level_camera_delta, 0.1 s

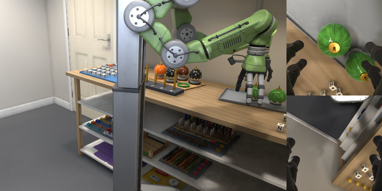R 400 271 833, 0 100 0, 12 0 99, 126, tips 18 -74 147, 18 74 147, -18 74 147, -18 -74 147. L 660 328 1299, 0 100 1, 96 0 27, 102, tips 19 59 146, 18 -59 146, -18 -59 146, -18 59 146. Base. Camera 478, 1 33 94, 100 -4 0

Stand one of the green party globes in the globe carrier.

R500500500 L500526499500500500501t500500500i500500500m500500500r500499500 B500500500
